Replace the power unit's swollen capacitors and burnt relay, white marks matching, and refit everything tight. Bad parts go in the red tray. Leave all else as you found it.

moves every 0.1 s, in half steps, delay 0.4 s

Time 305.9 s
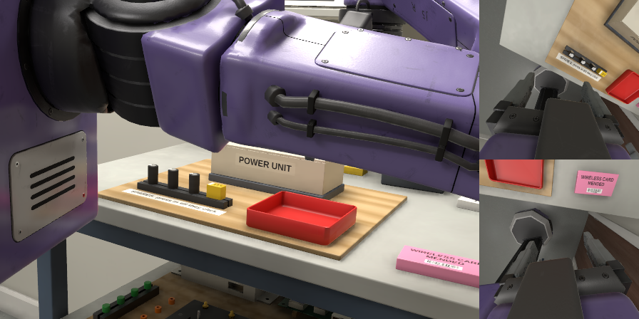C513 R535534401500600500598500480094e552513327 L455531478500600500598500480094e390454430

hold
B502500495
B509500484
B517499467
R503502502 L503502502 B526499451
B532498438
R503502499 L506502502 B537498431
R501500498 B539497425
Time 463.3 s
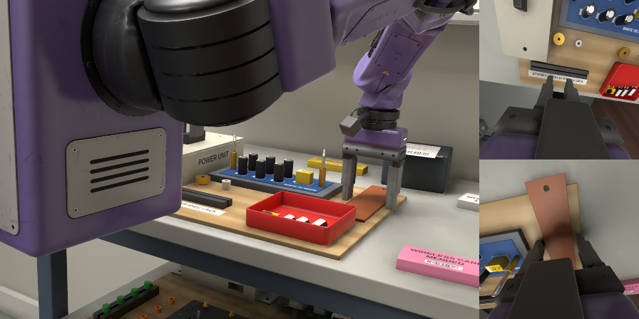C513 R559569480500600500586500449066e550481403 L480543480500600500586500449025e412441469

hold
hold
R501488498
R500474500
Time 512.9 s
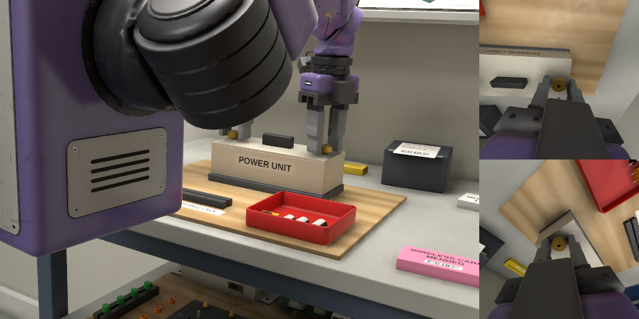C513 R539549488500600500422500438037e523461413 L499549512500600500416500555037e417482500

R500500500500364500500 L500498500500364500500e515464479
R500500500500364500500 L500500500500364500500
R501500498500364500500e540530491 L500500500500364500500
R500500500500364500500 L499500502500364500500
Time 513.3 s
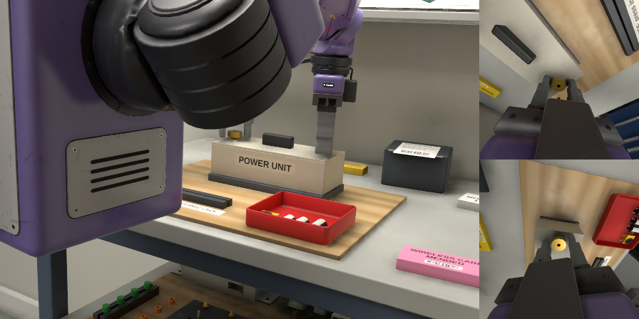C513 R539549488500600500492500400037e529463411 L499549512500600500403500477037e419476498

R500500500500364500500 L500498500500364500500
R500500500500364500500e532532493 L500498500500364500500e522466469
R500500500500364500500 L498498499500364500500
R500500500500364500500 L498500499500364500500
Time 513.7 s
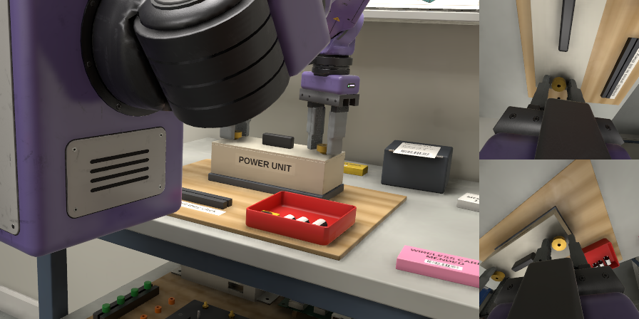C513 R539549488500600500575500434037e538469408 L499550512500600500460500408037e422468492

R500502500500364500500e526536494 L500500500500364500500
R500500500500364500500 L500500500500364500500
R500500500500364500500 L500500500500364500500e528480463
R500500500500364500500 L500500500500364500500
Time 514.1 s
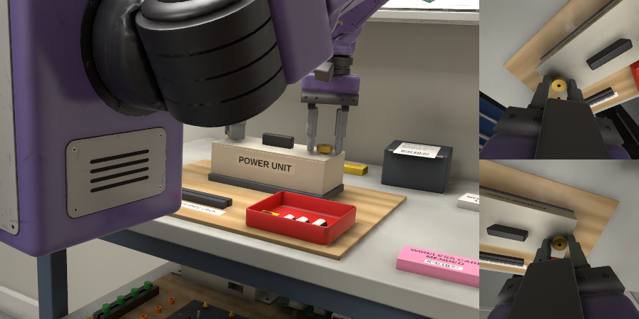C513 R539549488500600500599500511037e544474407 L499549512500600500541500409037e427462486

R498500499500364500500e519538496 L500500500500364500500
R500500500500364500500 L500500500500364500500
R500500500500364500500 L500498500500364500500
R500502500502364501500e514536497 L500500500500364500500
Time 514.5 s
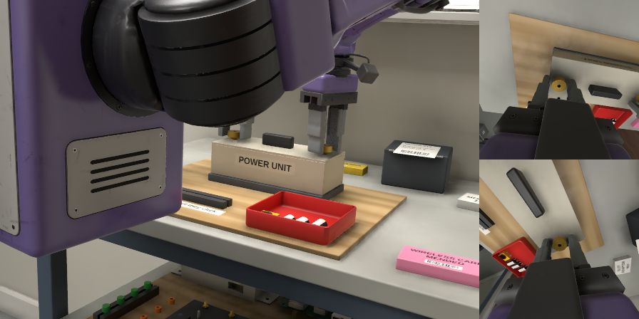C513 R539549488500600500559500581037e547480406 L499549512499600500595501468037e432458479

R498502499502364501500 L500500500501364498500
R500500500500364500500e511540498 L500500500500364500500
R500500500501364498500 L500500500500364500500
R500500500500372500500 L500500500500372500500e526502467
